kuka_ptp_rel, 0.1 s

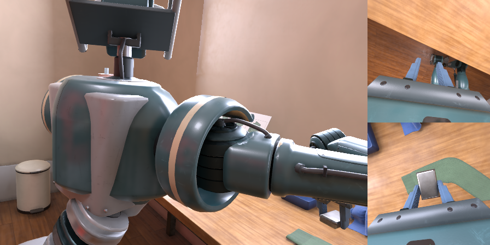R joints 99 75 -102 125 -111 78 -111, 433 -329 895, 36 -11 -93, -28 -96 1, 44. L joints 62 69 -50 126 90 -107 54, 353 291 928, 0 0 -100, -1 -100 0, 40. Torso joints 322. Base. Camera -297 -459 1226, 73 65 -19, 67 -73 8

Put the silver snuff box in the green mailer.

R: PTP_REL {A1 1.47, A2 -3.28, A3 -0.64, A4 1.03, A5 1.10, A6 0.63, A7 2.90}
R: GRIP(39.4)
L: PTP_REL {A1 0.39, A2 -0.14, A3 0.16, A4 -0.09, A5 0.36, A6 -0.43, A7 0.12}
SET_torso({t1 -2.8})
